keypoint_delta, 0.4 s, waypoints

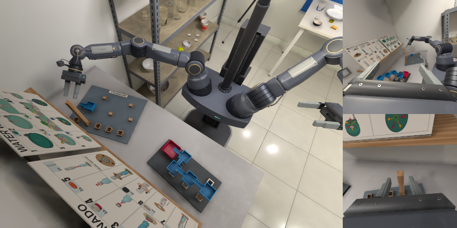R -493 770 564, -20 57 -80, -94 11 32, 48. L 529 546 343, -99 7 13, 15 39 91, 110. Base. Camera 1021, 3 86 51, 100 -4 0

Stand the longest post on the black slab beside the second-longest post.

R491537462 L500500500500500499500500499 B500500500
